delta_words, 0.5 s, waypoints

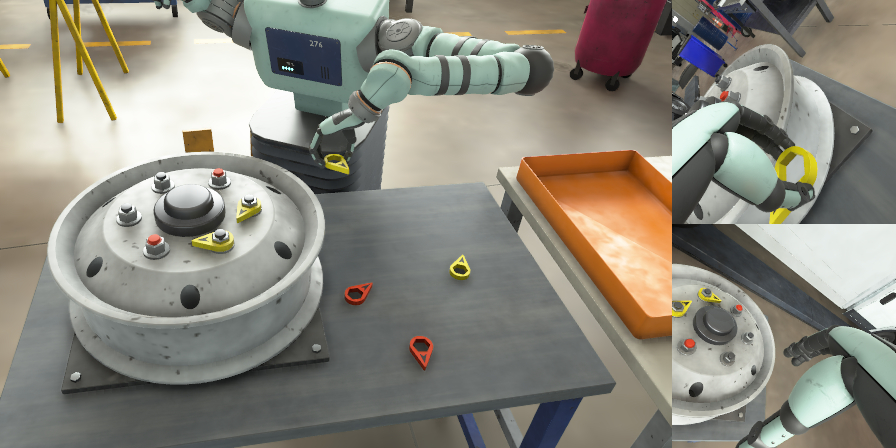R -263 315 1011, 0 100 0, -34 0 -94, 81, tips 13 -10 103, 18 89 104, 3 90 105. L 18 591 930, 1 100 0, 100 -1 7, 33, tips 12 -15 104, 18 -61 105, 3 -60 105. Base. Camera 783, 3 63 77, 100 -4 0

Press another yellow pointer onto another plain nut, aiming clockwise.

R left 1 L left 175 up 57 near 49 ccw 32 close 16t501489498i500507499m500504499 B500500500
